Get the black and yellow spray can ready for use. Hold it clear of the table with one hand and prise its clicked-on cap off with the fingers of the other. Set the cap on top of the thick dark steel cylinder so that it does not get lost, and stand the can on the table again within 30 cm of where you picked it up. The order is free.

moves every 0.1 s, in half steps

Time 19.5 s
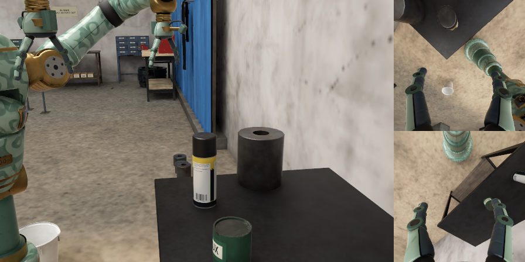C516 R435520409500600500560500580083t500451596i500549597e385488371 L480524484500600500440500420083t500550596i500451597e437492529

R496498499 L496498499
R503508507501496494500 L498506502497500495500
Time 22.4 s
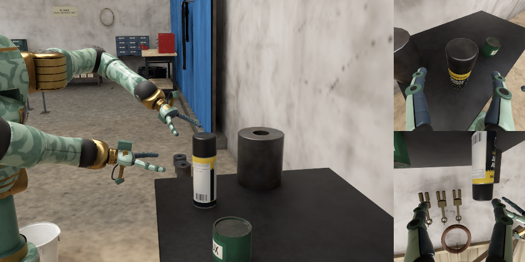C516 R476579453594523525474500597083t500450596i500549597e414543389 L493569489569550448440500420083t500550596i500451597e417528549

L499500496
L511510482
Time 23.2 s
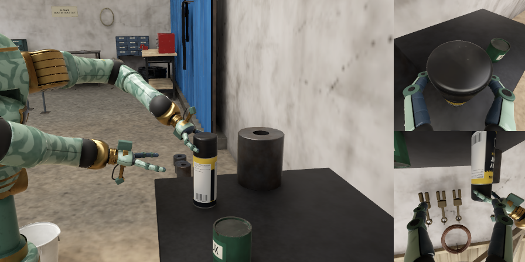C516 R477579453594523525474500597083t500450596i500549597e414543389 L505578478569550448440500420062t500536597i500464597e432537544

Lt500499501i500511500
Lt500485501i500533495
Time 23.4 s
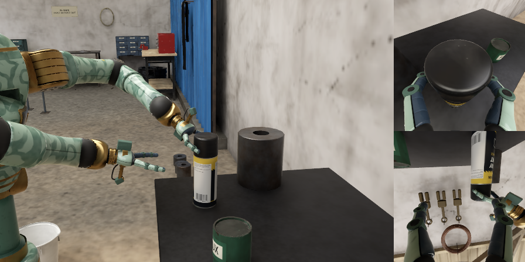C516 R476579453594523525474500597083t500450596i500549597e414543389 L505579478569550448440500420061t500536597i500464597e433537543

Lt500472496i500549482
Lt500465493i500548480
Lt500463490i500548477
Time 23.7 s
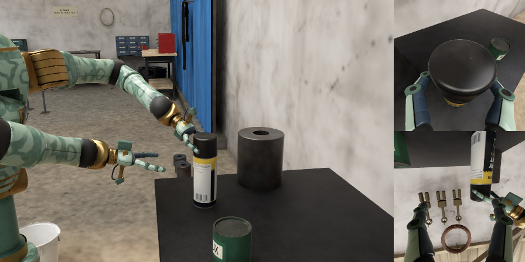C516 R477579453594523525474500597083t500450596i500549597e414543389 L505579478569550448440500420059t500536597i500467597e433537543

Lt500462489
hold
L496490499t500464490i500549477
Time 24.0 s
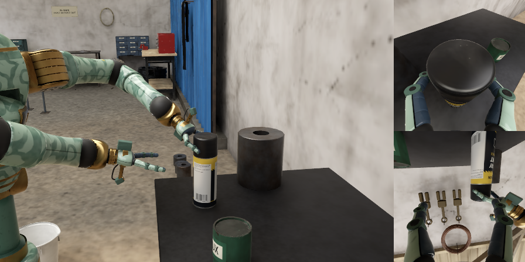C516 R477579453594523525474500597083t500450596i500549597e414543389 L505579478569550448440500420058t500535597i500466597e433537543

L496480497500500502500
L495470493
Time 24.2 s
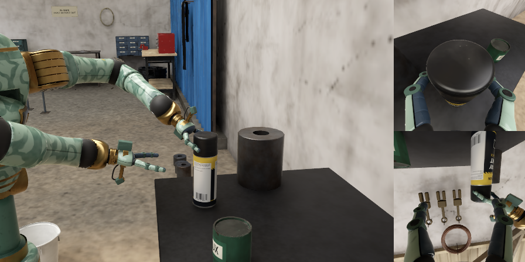C516 R477579453594523525474500597083t500450596i500549597e414543389 L505577478569550448440500420058t500535597i500466597e433536543

L492464488
L486460477500492498500
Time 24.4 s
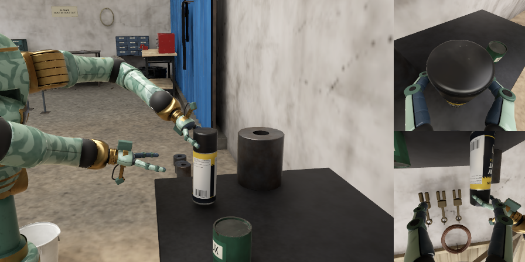C516 R477579453594523525474500597083t500450596i500549597e414543389 L505574477569551448440499420058t500535597i500466597e433535543

L478456462500484498500
L473460447500480500500
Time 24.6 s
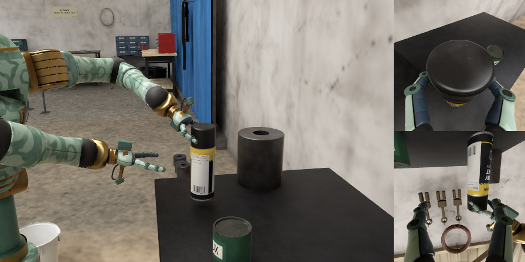C516 R477579453594523525474500597083t500450596i500549597e414543389 L503570473572550452445500417058t500535597i500466597e434536543

L472468438500478500500
L473474443500478500500
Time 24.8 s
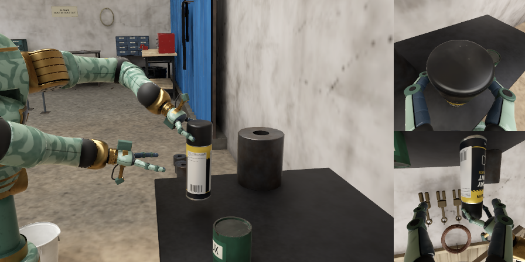C516 R477579453594523525474500597083t500450596i500549597e414543389 L501567467575551458452500412058t500535596i500466597e439535540

L474480451500480500500
L478486462500486500500
